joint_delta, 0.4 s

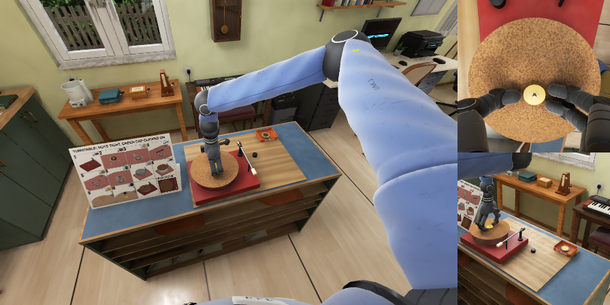R joints 96 18 -115 100 -66 1 -21, 727 -7 972, 0 -1 -100, -98 -20 0, 44, tips 0 -33 158, 15 34 160, -15 32 160. Torso joints 863. Base. Head -7 46. Camera 139 -14 1680, 69 -8 -72, -12 -99 0

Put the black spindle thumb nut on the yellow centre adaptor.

R512505508509490509504502t500500500i500500500m500501500 B500500500
